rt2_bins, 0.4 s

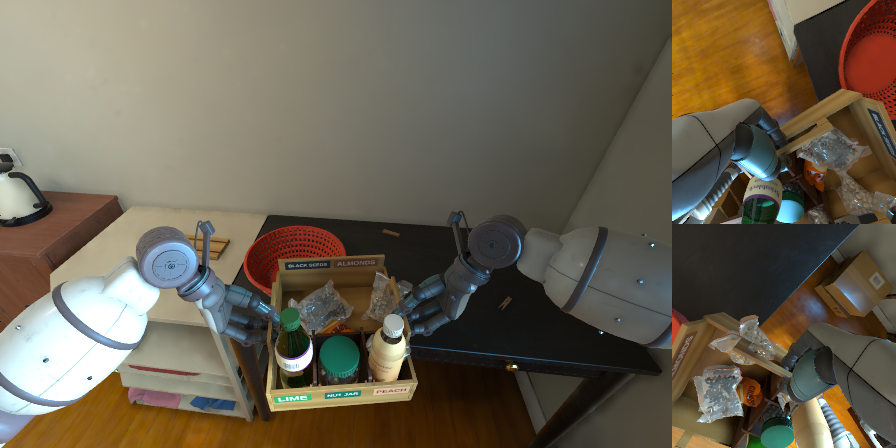R 573 -65 1003, -21 85 -48, 9 -47 -88, 4, tips 20 52 151, 29 75 154, 6 78 154. L 518 197 1007, 19 -86 -47, 11 -46 88, 6, tips 21 -49 152, 29 -74 153, 5 -76 153. Base. Head 8 36. Camera 146 12 1541, 80 11 -59, 14 -99 0

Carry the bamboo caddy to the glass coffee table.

0 128 128 128 128 128 128 255 128 128 128 128 128 128 128 128 128 128 128 128 128 128 128 254 128 128 128 128 128 128 128 128 128 124 128 129 128 128
